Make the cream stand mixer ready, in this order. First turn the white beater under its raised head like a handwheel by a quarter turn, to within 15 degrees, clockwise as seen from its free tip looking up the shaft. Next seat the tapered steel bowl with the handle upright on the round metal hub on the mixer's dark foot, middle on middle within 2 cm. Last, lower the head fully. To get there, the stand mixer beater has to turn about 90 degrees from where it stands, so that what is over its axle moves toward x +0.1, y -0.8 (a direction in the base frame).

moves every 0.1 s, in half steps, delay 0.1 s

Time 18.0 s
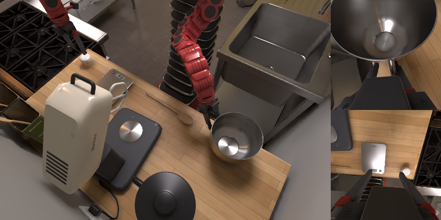C562 R395659417500600500419500558080e435592446 L547707342532587462422500437030e514656416

hold
hold
hold
L501494502
L499486503
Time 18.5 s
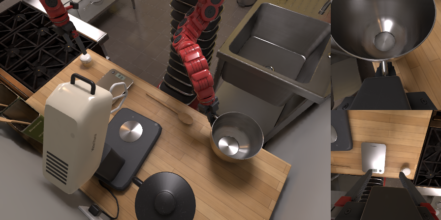C562 R395659417500600500419500558080e435592446 L547707342531587462422500437010e514656416

L497472502
L495454503
L495442503
L492434505
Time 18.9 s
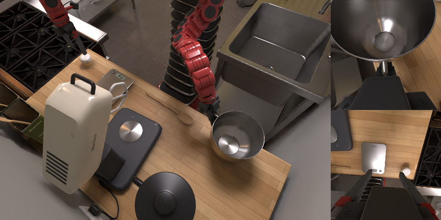C562 R395659416500600500419500558080e435592446 L546701342530588463423500437010e513652414

L492442505
L493456504495500496500
L498472501
hold
